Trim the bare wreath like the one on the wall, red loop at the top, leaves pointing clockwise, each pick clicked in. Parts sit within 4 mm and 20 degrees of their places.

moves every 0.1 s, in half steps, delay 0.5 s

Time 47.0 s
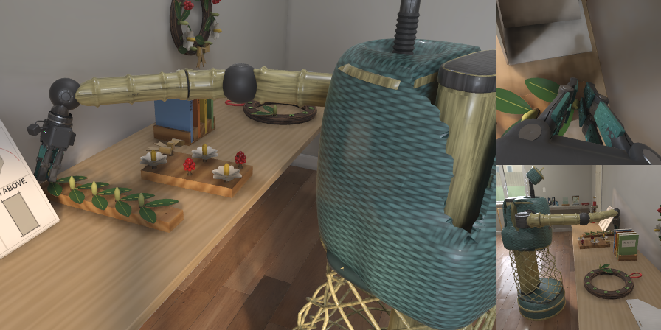C526 R361656559470593478440500580014e495602601

R595464548498520499500e568474618
R600486551499522497500e574478612
R605496551499524497500e576482604
R604500553499524497500
R603502557499524497500
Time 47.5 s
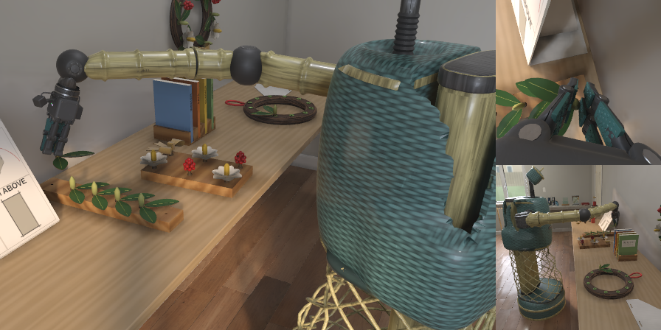C526 R371637564467593481447499585014e503590617

R603504557499524497500
R603502557499524497500
R601502558499524497500e583492568
R599502560499526497500
R598504561499526497500
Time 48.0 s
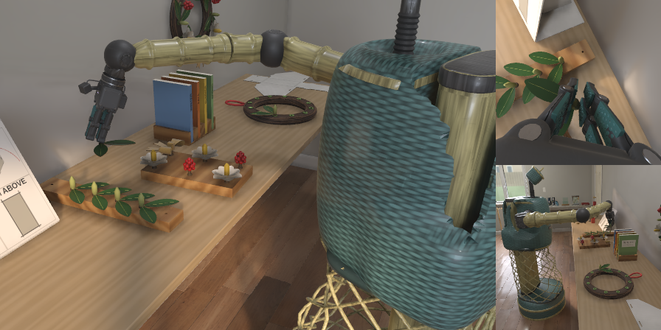C526 R399635578464593489467499594014e524585645

R597502560499524497500
R597500560499526497500e590490549
R597502563501526498500e590494544
R598502566501526498500e594494542
R594502568499526497500e596494539
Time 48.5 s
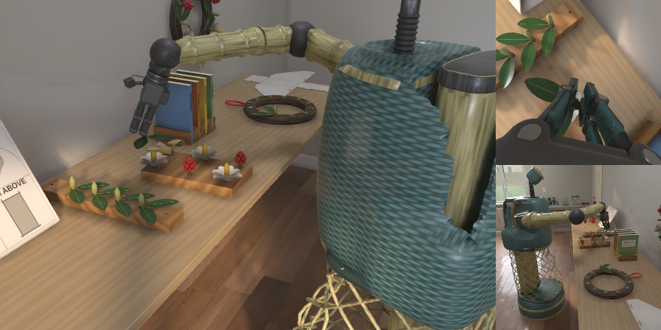C526 R426635594462593497490499599014e548581663

R592502567499528497500e598496535
R591502569499528497500e597500530
R593500570501528498500e597502525
R592502572501528498500
R591502573499528497500
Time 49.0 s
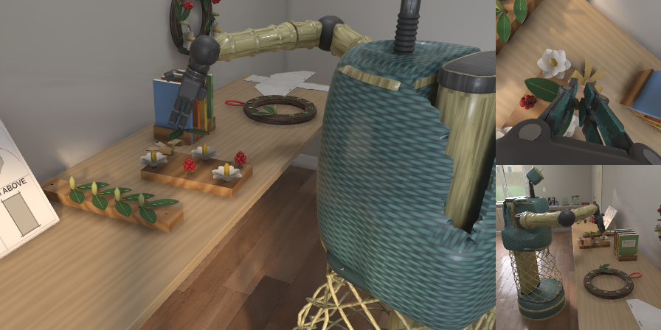C526 R452635611463593505513500599014e573579675

R588502574499528497500
R587502576501528498500e602510510
R586500577501528498500e605512506
R585500579498528499500e602510500
R582500580499528497500e598510498
